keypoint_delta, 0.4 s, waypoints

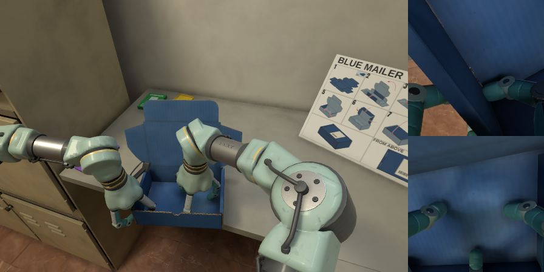R -55 596 432, -9 99 6, 70 11 -71, 76, tips 0 -47 146, 38 22 145, -40 23 147. L -211 608 391, 14 99 -1, 99 -14 -8, 6, tips 0 16 132, 7 -6 126, -7 -6 126. Base. Camera 615, -3 64 77, 100 5 0

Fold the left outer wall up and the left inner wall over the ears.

R507521503478496507503502482t500501500i524507502m500502501 L521501500447506505460496503t500484490i490507493m511508492 B500500500
